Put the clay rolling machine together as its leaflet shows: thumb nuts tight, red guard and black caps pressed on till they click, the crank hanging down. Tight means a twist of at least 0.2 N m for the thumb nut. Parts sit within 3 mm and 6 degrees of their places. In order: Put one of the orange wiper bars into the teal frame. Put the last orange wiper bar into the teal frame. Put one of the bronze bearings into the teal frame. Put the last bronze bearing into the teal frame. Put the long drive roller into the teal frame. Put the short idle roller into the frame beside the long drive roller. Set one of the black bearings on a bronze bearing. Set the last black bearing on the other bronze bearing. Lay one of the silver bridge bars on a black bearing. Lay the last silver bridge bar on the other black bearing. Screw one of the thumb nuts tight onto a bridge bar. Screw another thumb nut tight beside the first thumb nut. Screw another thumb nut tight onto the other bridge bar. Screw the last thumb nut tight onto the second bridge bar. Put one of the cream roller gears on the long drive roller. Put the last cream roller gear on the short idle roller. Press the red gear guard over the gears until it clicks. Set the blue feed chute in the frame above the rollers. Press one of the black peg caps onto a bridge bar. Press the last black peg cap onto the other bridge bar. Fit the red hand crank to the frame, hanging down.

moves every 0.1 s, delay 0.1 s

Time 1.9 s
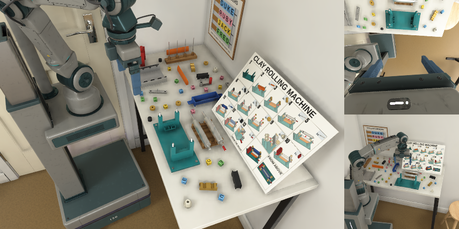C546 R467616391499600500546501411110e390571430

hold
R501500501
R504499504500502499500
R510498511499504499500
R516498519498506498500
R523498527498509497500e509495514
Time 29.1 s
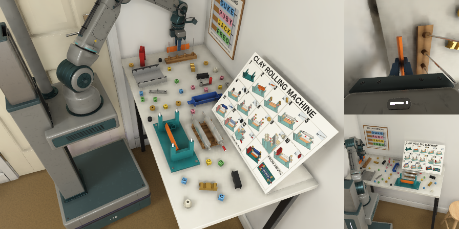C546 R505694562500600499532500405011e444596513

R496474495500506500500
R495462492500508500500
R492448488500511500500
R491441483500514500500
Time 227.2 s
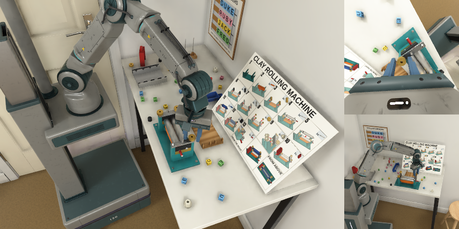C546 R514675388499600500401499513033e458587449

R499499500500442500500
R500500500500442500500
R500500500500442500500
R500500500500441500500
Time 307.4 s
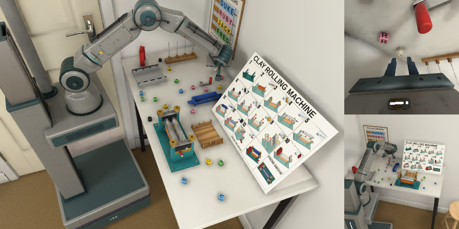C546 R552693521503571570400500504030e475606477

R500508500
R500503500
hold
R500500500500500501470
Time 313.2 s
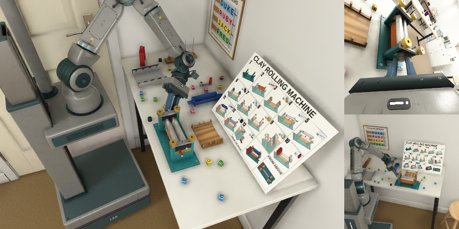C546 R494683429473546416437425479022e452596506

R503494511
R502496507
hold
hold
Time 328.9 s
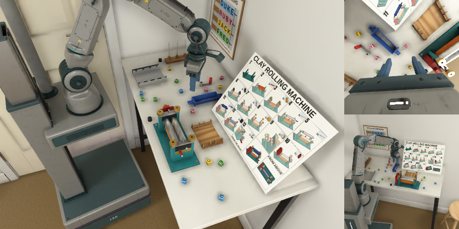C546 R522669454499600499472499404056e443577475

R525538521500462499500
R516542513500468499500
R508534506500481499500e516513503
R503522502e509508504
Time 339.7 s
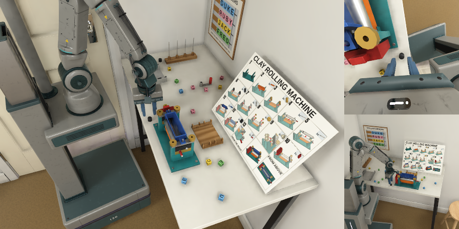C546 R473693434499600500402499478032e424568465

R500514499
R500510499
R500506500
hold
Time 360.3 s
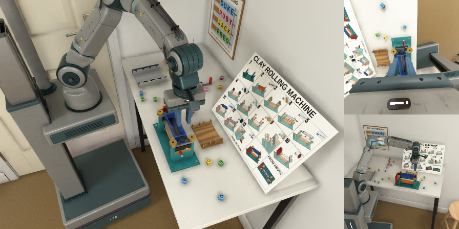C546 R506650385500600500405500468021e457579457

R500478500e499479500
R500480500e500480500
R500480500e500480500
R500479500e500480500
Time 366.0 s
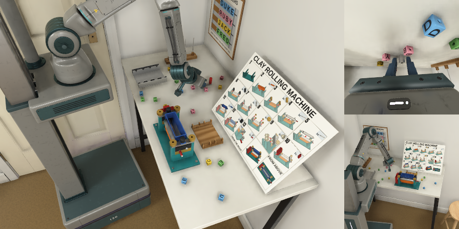C546 R532698491545571554423500564015e480576486

hold
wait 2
R500490499e495493503
R499480498501500501500
R493471491504504504500
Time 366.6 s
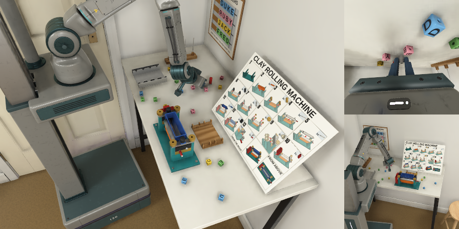C546 R532696491545571554423500564015e479575487

R488466481508508509500
R487466467513512514500
R489469457516515518500
R494477448515514518500e498490463
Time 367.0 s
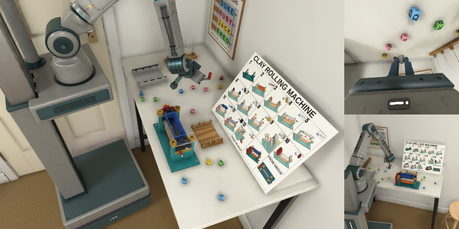C546 R528683484543570557432483571015e474563478

R497484444512512516500e503499466
R500489442510511514500e506505465
R501491441510510513500e507508465
R501492441510511514500e508513465
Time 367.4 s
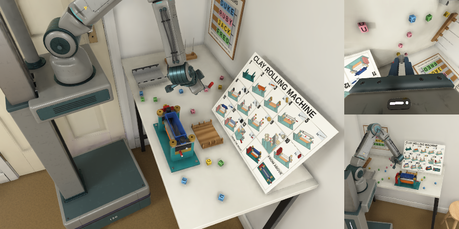C546 R527675461538568562454455577015e474561463

R501493442511511516500e508515466
R501493442511511516500e508518465
R502493442510512516500
R502493442510512517500
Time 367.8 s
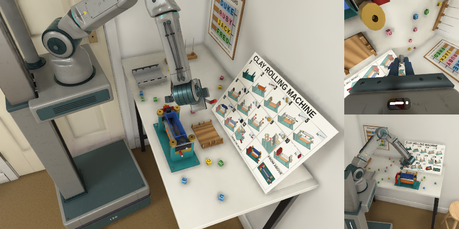C546 R527671435533566567479435574015e478568448

R501493442510512517500
R501493442509511517500
R502493442509511517500
R502493442509512517500e498534459
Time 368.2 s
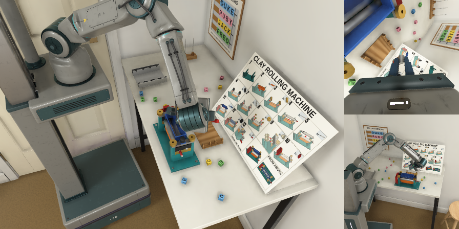C546 R528668410527564571510424565015e480578431

R500495442509512518500
R493502444509512520500
R484510448509513521500
R474521458509513521500
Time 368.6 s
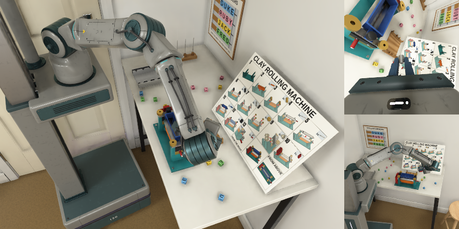C546 R527667385522562575542424550015e477594412

R467530469508512520500
R465534478507510518500
R467531485506508516500
R476521497503505510500
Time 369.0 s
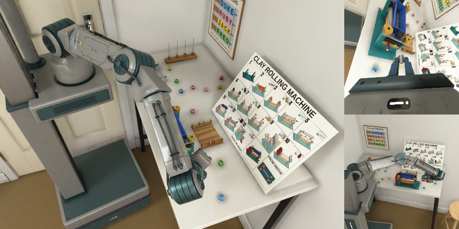C546 R514678370517559579570437532015e470610397

R487509506501502504500e501492504
R495501508e502490503
hold
hold
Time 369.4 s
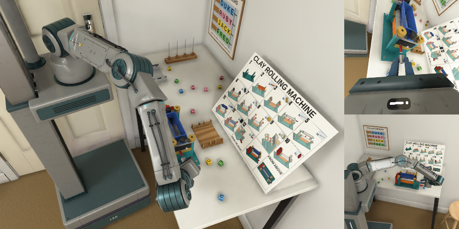C546 R508684371515558580577443526015e469610396

hold
hold
R500500502500500501500
R499500504
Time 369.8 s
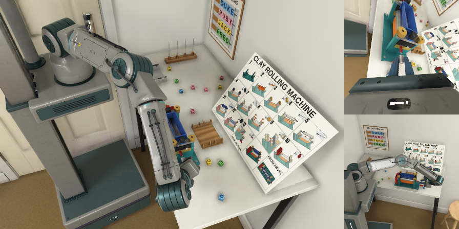C546 R507684371515558580578443527015e469610397

R499499505
R498499505
R498500506
R499500506
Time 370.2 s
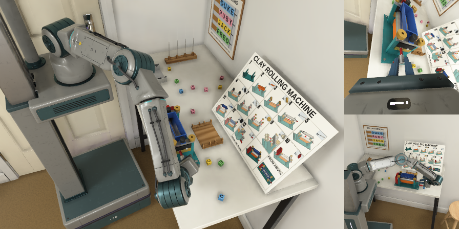C546 R507684373515558580578443527015e471608398

R499500506
R498499505
R498499505
R498499505
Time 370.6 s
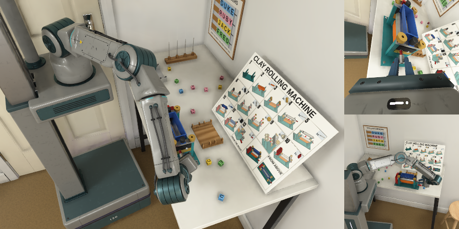C546 R506684375515558580578443527015e472606400

R498500506
R498500506
R498500506
R498500505
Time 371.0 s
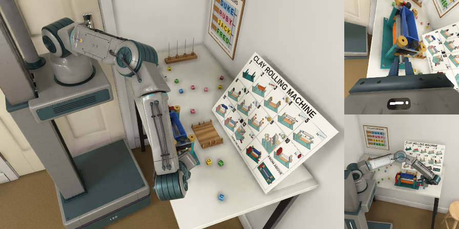C546 R505684378515558580578443527015e473604402

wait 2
R500499500
hold
R500500500500500500514
R500500500500500500509
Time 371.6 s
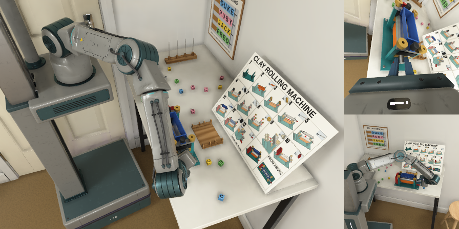C546 R505684379515558580578443527015e473603403

hold
hold
R500499499
R499495493
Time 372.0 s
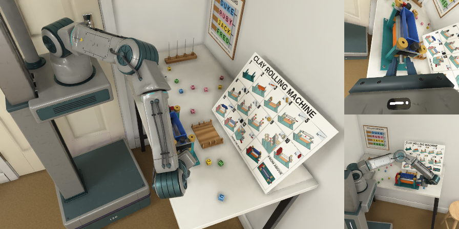C546 R505684379515558580578443527024e473603402

R498491488
R497491487
R498493491
R499497495
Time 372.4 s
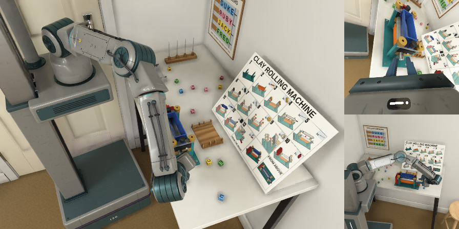C546 R504681374515558580578443527024e471603400

hold
R500500500
hold
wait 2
R500490500500500500536
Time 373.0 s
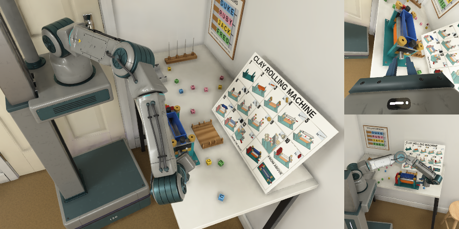C546 R504680373515558580578443527024e471604399

R500480500
R500471500
R500467500e493475501
R500465500e491473501
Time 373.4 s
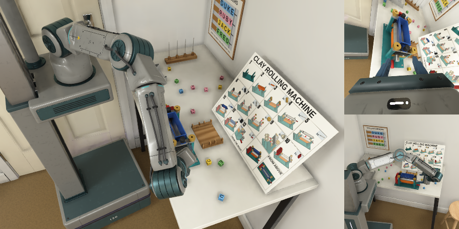C546 R504671373515558580578443527060e470598400

R499467499
R500475500
R501484501
R500492501
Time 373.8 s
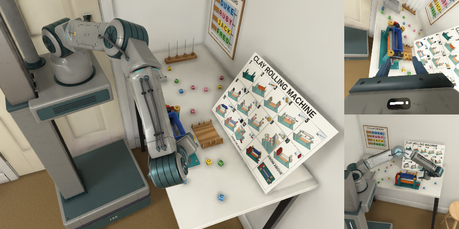C546 R504659373515558580578443527060e467589401

hold
hold
hold
hold
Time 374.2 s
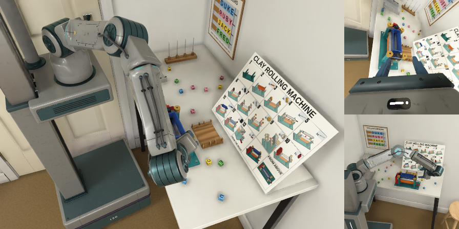C546 R504658373515558580578443527060e467588402

hold
hold
hold
hold
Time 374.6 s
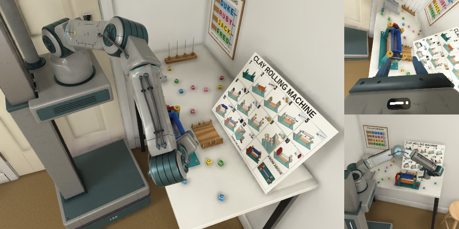C546 R504658373515558580578443527060e467588401

hold
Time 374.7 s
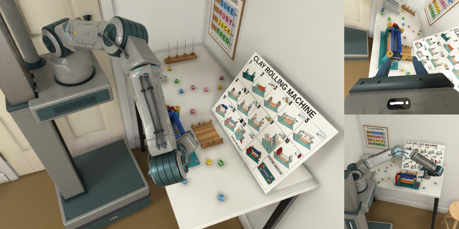C546 R504658373515558580578443527060e467588401

hold
R500500500
done
